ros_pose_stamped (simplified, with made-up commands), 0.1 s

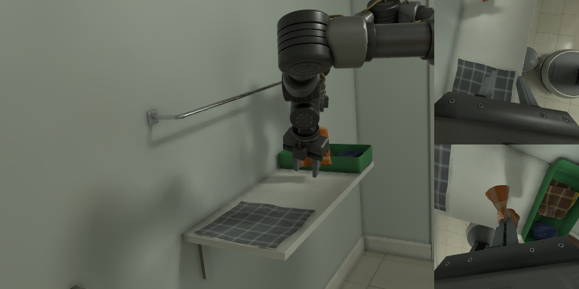R 637 -113 1002, 11 0 -99, 51 -86 5, 3. L 550 150 955, 24 -42 -88, -97 -1 -26, 44. Base. Camera 41 1253 1339, 57 -79 -23, -82 -56 -12
right_pose: {position: {x: 0.6371, y: -0.1128, z: 1.0017}, orientation: {x: 0.962, y: 0.266, z: 0.053, w: 0.014}}
right_gripper: {position: 0.0027}
left_pose: {position: {x: 0.5501, y: 0.1498, z: 0.9553}, orientation: {x: 0.667, y: -0.702, z: 0.241, w: 0.061}}
left_gripper: {position: 0.0441}
base: {forward: 0.0000, left: 0.0000, turn_left: 0.000}

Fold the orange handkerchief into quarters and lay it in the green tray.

right_pose: {position: {x: 0.6431, y: -0.1267, z: 1.0085}, orientation: {x: 0.945, y: 0.316, z: 0.072, w: 0.030}}
right_gripper: {position: 0.0058}
left_pose: {position: {x: 0.5502, y: 0.1499, z: 0.9553}, orientation: {x: 0.667, y: -0.702, z: 0.241, w: 0.061}}
